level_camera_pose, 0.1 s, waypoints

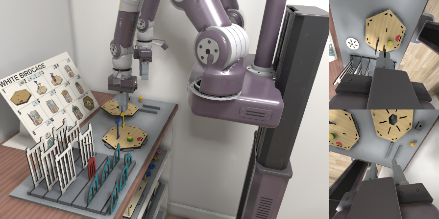R -73 416 1124, -1 100 0, -25 0 97, 40. L -134 464 901, 0 100 -1, 97 0 -26, 3. Base. Camera 625, 2 46 89, 100 -4 0
R482604531499600500475500597040 L467616475500600499597500474003 B500500500

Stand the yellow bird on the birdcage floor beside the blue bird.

R482604531500600500476500597040 L470621484500600501597500475001 B501499500
